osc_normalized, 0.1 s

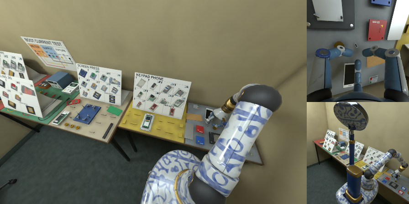R 488 -132 35, -18 27 -95, 48 87 16, 25, tips 0 -21 132, 18 10 133, -18 10 133. Base. Camera 14 171 727, 62 17 -77, 27 -96 0

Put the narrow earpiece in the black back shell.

[-0.001, 0.003, -0.013, 0.009, 0.001, -0.001, 0.64, 0.000, 0.000, 0.000, 0.000, 0.000, 0.000, 0.000, 0.000, 0.000, 0.000, 0.000, 0.000]
